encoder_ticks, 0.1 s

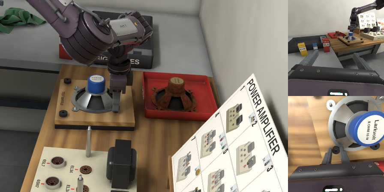R joints 26 44 -44 79 -73 -38 146, 436 -289 60, 0 0 -100, 70 72 0, 25. L joints 12 68 -62 66 8 73 -139, 407 350 162, 38 -91 -15, -93 -37 -8, 110. Torso joints 903. Base. Camera -425 -1094 840, 66 53 -53, 67 -73 10
2348,2551,1542,2952,1222,1620,3704,25,2183,2817,1337,2803,2142,2876,463,110,903,0,0,2048

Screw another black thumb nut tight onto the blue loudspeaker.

2348,2551,1542,2953,1222,1620,3703,40,2182,2818,1338,2803,2142,2876,463,110,903,0,0,2048
